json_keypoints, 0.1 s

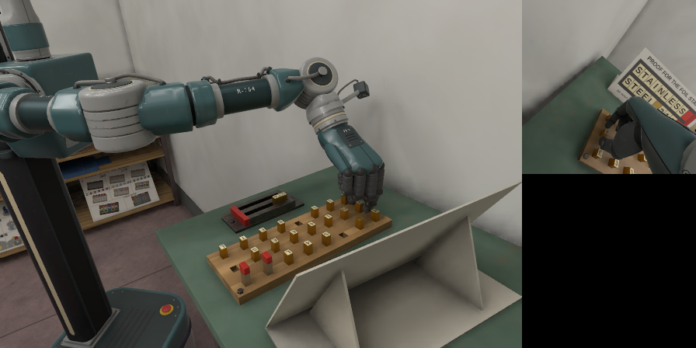R 761 -123 34, 0 0 -100, 70 -71 0, 7, tips 15 31 125, 15 63 126, 6 43 74, -10 41 66, -21 39 60. Camera 738 -672 353, -24 87 -43, 97 23 -9
{"arm": {"points": [760.3, -123.6, 154.1, 751.1, -113.6, 34.1, 770.3, -133.1, 34.2], "thumb": [15.5, 30.7, 124.5], "index": [15.3, 63.1, 125.7], "middle": [6.2, 43.0, 73.6], "ring": [-9.6, 40.6, 65.6], "little": [-21.1, 38.7, 59.8]}}

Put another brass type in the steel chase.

{"arm": {"points": [760.2, -123.4, 154.2, 753.6, -116.1, 34.2, 767.6, -130.4, 34.2], "thumb": [15.5, 35.7, 124.5], "index": [16.3, 57.1, 125.7], "middle": [6.1, 43.0, 73.8], "ring": [-9.6, 40.5, 65.0], "little": [-20.9, 38.7, 59.8]}}
